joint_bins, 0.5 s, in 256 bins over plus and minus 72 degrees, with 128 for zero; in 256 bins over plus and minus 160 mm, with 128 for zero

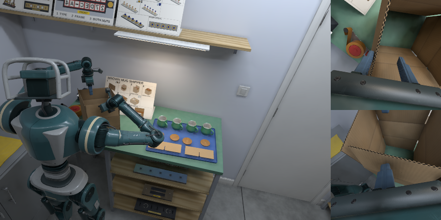R joints 56 52 -44 137 77 -71 13, 381 -73 278, 35 65 -67, 88 -47 0, 0. L joints 100 21 -82 79 96 -103 6, 510 81 302, 1 0 -100, -80 -60 -1, 57. Torso joints 509. Base. Camera -604 -640 1104, 80 13 -59, 23 -97 10

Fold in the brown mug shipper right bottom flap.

127 118 120 117 118 130 124 0 124 127 128 143 128 132 143 130 128 128 128 128
